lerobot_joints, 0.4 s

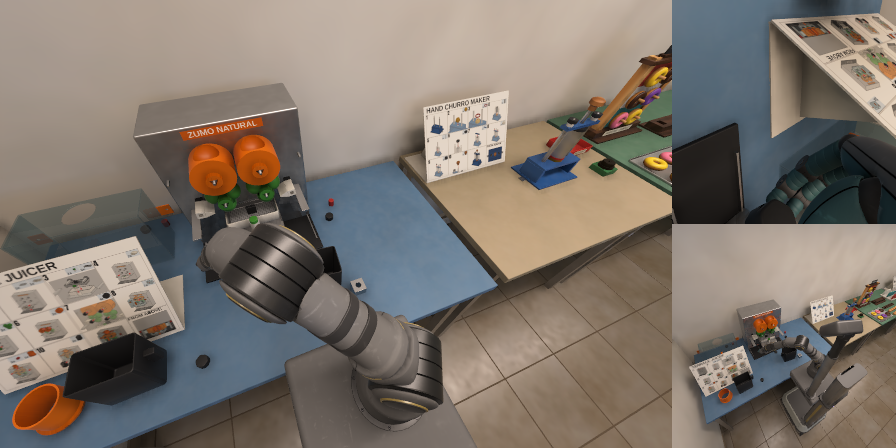R joints -57 36 -24 106 -50 -8 -18, 511 293 157, 74 -24 -63, 1 94 -34, 26, tips 13 19 104, 18 57 106, 3 58 105. Torso joints 577. Base. Camera 11 132 784, 60 -23 -77, -36 -93 0
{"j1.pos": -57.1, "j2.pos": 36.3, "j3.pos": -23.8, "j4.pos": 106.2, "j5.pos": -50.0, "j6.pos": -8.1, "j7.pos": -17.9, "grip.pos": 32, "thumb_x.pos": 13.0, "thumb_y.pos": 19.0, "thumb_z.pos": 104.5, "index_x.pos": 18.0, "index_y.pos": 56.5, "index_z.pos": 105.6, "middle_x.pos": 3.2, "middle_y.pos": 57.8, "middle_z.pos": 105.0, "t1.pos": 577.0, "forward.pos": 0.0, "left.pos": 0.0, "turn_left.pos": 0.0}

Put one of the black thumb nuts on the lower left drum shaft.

{"j1.pos": -79.4, "j2.pos": 46.3, "j3.pos": -58.2, "j4.pos": 111.8, "j5.pos": -37.3, "j6.pos": -27.3, "j7.pos": -44.3, "grip.pos": 13, "thumb_x.pos": 13.8, "thumb_y.pos": 27.5, "thumb_z.pos": 102.9, "index_x.pos": 17.6, "index_y.pos": 50.6, "index_z.pos": 104.3, "middle_x.pos": 3.3, "middle_y.pos": 55.8, "middle_z.pos": 104.7, "t1.pos": 576.3, "forward.pos": -0.1, "left.pos": 0.1, "turn_left.pos": 0.0}
